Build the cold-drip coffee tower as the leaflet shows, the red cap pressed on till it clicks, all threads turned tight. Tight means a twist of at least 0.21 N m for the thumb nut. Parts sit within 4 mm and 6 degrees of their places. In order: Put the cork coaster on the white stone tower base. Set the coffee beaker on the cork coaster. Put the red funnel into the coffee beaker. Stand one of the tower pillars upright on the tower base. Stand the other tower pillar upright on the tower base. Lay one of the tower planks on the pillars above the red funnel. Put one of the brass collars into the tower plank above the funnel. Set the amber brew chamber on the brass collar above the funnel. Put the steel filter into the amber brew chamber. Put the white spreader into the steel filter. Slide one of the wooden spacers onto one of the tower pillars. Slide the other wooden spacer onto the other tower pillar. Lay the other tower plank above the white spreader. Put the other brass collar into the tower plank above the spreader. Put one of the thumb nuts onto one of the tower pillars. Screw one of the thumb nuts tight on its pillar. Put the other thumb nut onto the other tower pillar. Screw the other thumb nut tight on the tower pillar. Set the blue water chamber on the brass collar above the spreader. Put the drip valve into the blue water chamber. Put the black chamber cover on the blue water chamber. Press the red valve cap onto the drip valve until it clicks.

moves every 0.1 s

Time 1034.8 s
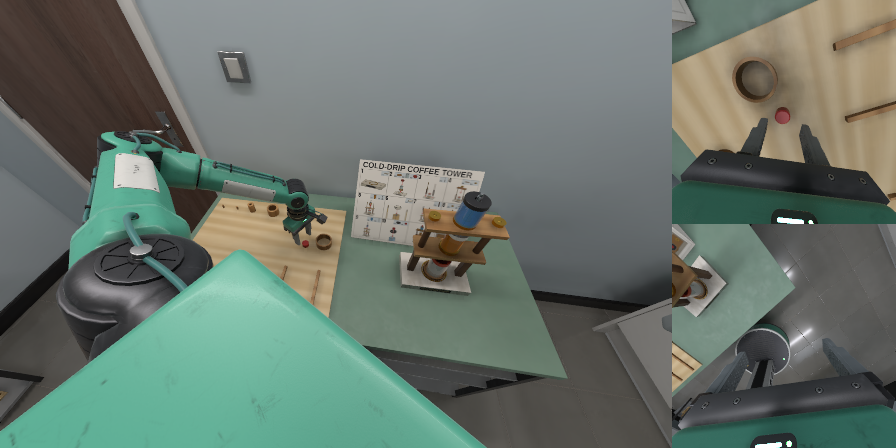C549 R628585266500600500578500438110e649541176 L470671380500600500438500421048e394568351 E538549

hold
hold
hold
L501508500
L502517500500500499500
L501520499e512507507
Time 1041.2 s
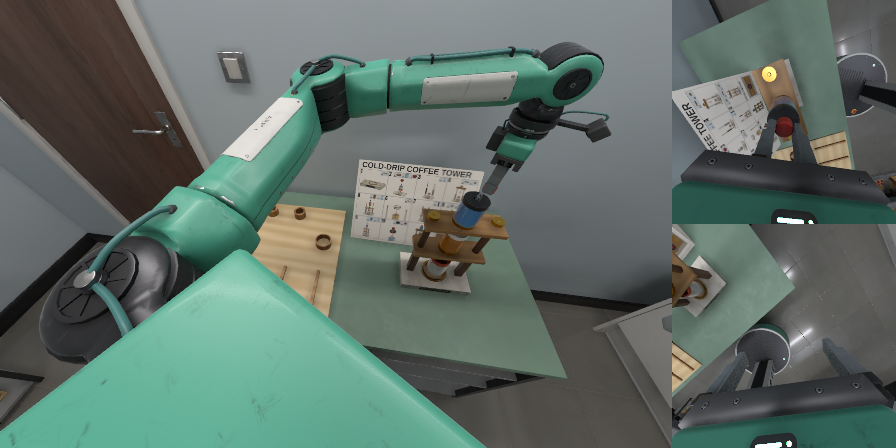C549 R628585266500600500578500438110e648541176 L585584348500600500438500421025e492541362 E538549

L495503502
L495503502
L495503502
L496504501
L497505500
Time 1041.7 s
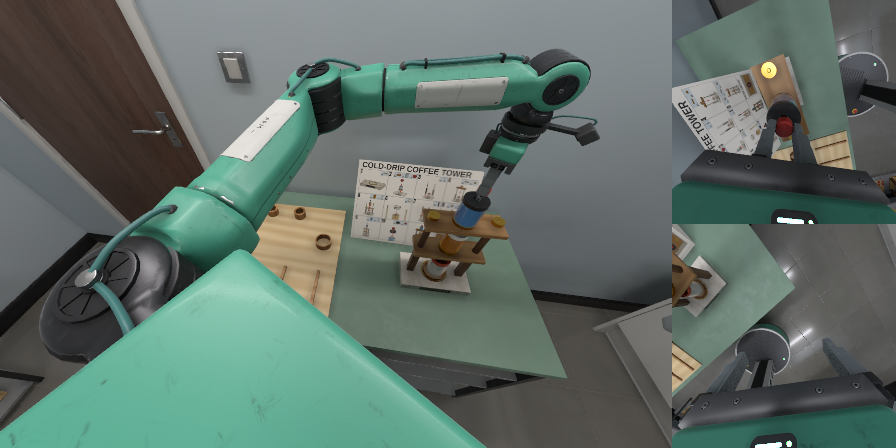C549 R628585266500600500578500438110e648541175 L584586348500600500438500421025e491542363 E538549

L498505499
L498505500
L498505500
L498505500
L498504500
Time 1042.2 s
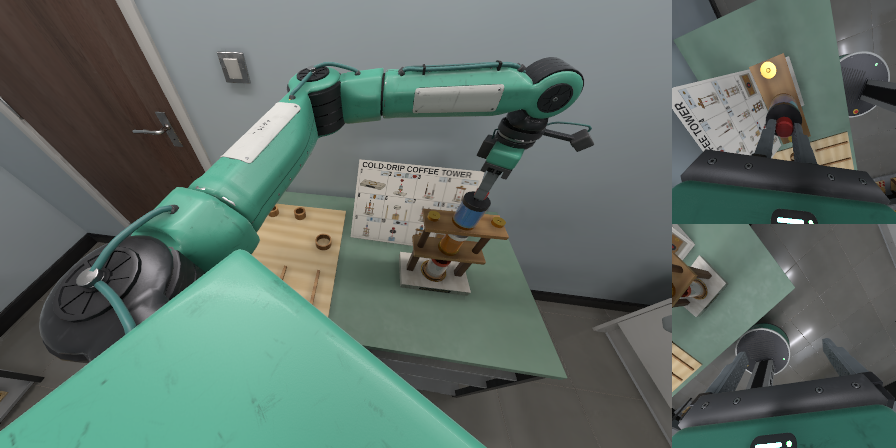C549 R628585266500600500578500438110e648541176 L584589349500600500438500421025e490544363 E538549

L498499500
hold
hold
hold
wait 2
L498501500
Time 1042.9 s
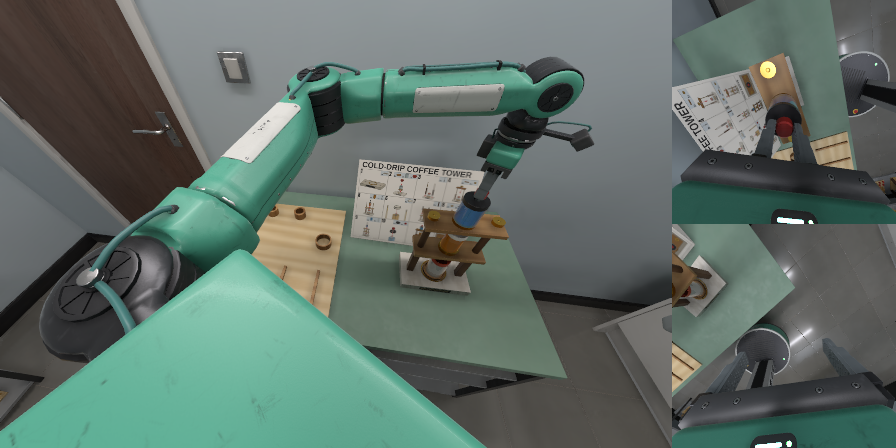C549 R628585266500600500578500438110e648541176 L584588349500600500438500421025e490544363 E538549

L499504500
L499506499
L498508499
L498509500500500500500
L498511501
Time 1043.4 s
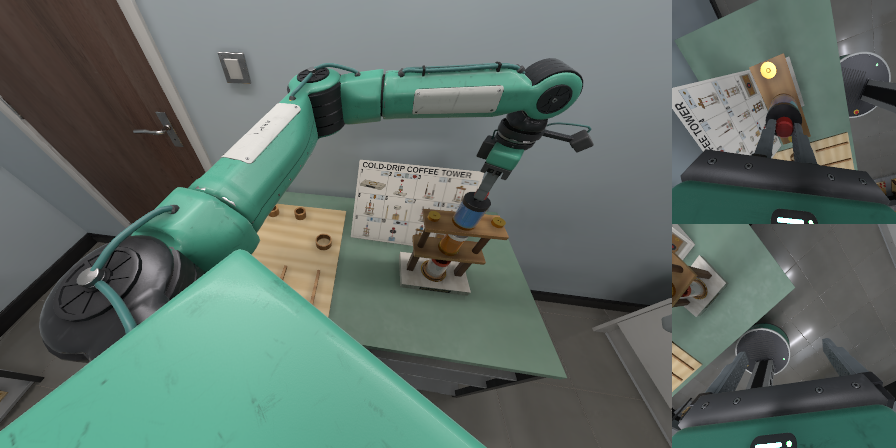C549 R628585266500600500578500438110e649541176 L584589349501600500438501421025e491544364 E538549

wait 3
L498511500
L498512500
L498513500
hold
hold
L498508500
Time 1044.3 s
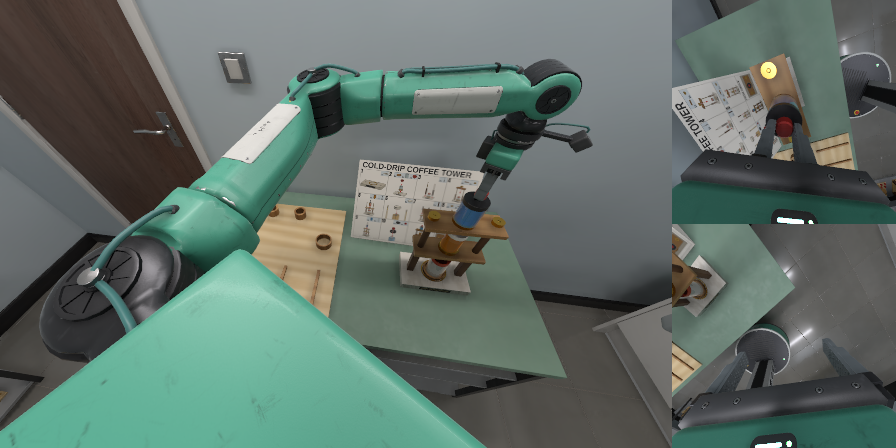C549 R628585266500600500578500438110e649541176 L584589349501600500438501421025e491545364 E538549

L498503500
L498500500
L498497500
hold
hold
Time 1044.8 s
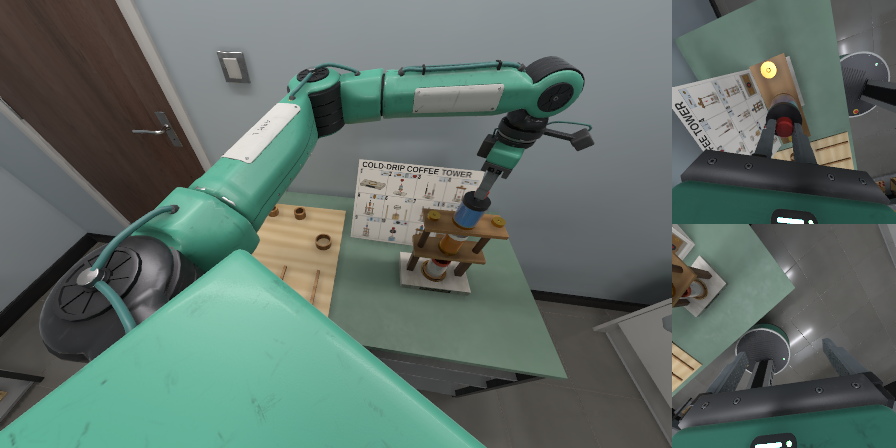C549 R628585266500600500578500438110e648541175 L584588348500600500438500421025e490544363 E538549

hold
hold
L498499500500500499515
L498497499
L498490499
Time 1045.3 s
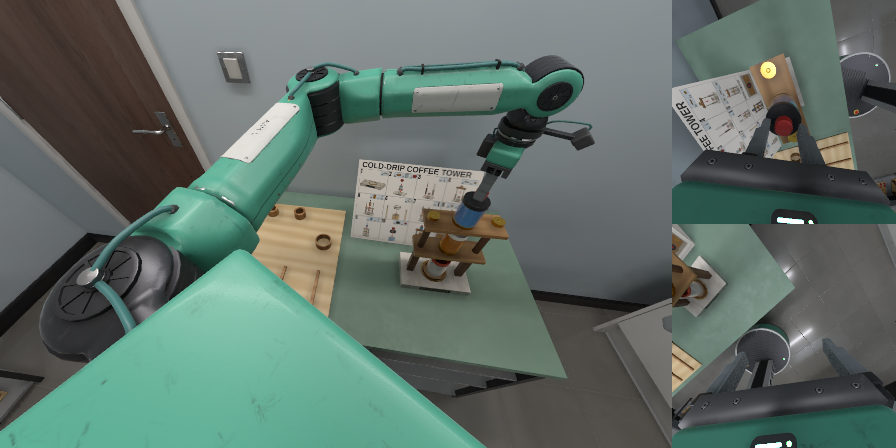C549 R628585266500600500578500438110e648541175 L583588348501600500438501421040e490544363 E538549

L498483499
L494476497
L488473494500499500503e494486500
L477477487e486487503
L467484480500500500504e479492506
